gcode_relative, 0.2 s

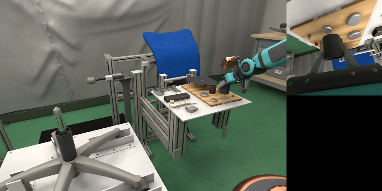R 603 -73 93, 71 -10 -69, 14 99 0, 49. Base. Camera -86 669 471, 85 -30 -43, -35 -94 -3

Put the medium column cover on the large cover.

G91 G1 X-1.3 Y30.2 Z21.0 A0.0 B0.1 C3.1 S39.2
